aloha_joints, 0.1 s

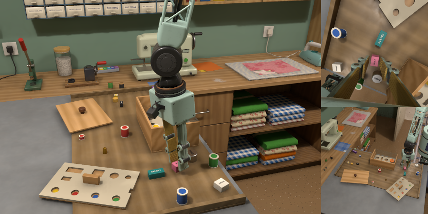R joints 24 45 124 -7 18 -35, 566 -251 48, -11 1 -99, 31 -95 -5, 40. Torso joints 238. Camera 826 510 622, -23 -87 -44, -97 26 0
[0.417, 0.782, 2.157, -0.117, 0.313, -0.617, 0.23, 0.238]

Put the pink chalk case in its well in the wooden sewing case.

[0.417, 0.781, 2.157, -0.119, 0.314, -0.623, 0.13, 0.238]
